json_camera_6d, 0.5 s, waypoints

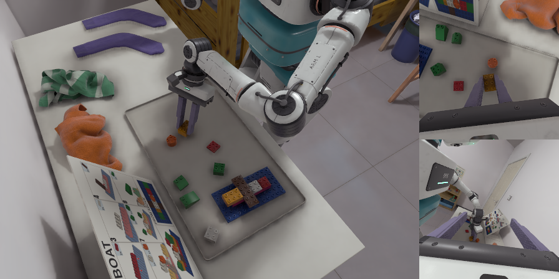R -135 -505 865, 28 82 -49, -88 2 -47, 128. L -78 -39 971, -18 76 62, -84 -44 30, 30. Base. Camera 814, 0 -57 -82
{"right": {"position": [-0.135, -0.505, 0.865], "rotation": [0.381, -0.568, -0.730, -0.880, 0.020, -0.475], "gripper": 0.128}, "left": {"position": [-0.078, -0.039, 0.971], "rotation": [-0.508, 0.468, -0.723, -0.842, -0.445, 0.304], "gripper": 0.030}, "base": [0.000, 0.000, 0.000]}

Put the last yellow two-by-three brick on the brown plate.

{"right": {"position": [-0.135, -0.505, 0.864], "rotation": [0.381, -0.567, -0.730, -0.880, 0.020, -0.475], "gripper": 0.128}, "left": {"position": [0.045, 0.017, 0.879], "rotation": [-0.705, 0.343, -0.621, -0.670, -0.609, 0.424], "gripper": 0.000}, "base": [0.000, 0.000, 0.000]}
